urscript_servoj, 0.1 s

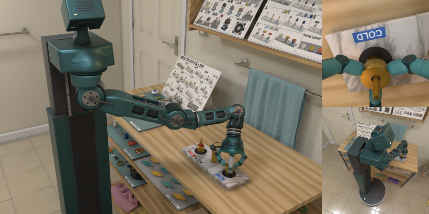R joints -70 63 33 -39 -109 -76, 334 500 50, 0 0 -100, -73 68 0, 36, tips 0 -26 136, 24 14 136, -22 12 136. Torso joints 558. Base. Camera 1197 -385 899, -77 48 -42, 52 85 1
servoj([-1.2200, 1.0993, 0.5745, -0.6827, -1.9025, -1.3303])
rq_move(194)
set_thumb([0.000, -0.026, 0.136])
set_index([0.024, 0.014, 0.136])
set_middle([-0.022, 0.012, 0.136])
set_torso([0.558])
set_base([0.000, 0.000, 0.0000])

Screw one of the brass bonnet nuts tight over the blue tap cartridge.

servoj([-1.2290, 0.9644, 0.8670, -0.7247, -1.8349, -1.6599])
rq_move(189)
set_thumb([0.000, -0.028, 0.135])
set_middle([-0.022, 0.013, 0.136])
set_base([0.000, 0.000, 0.0003])
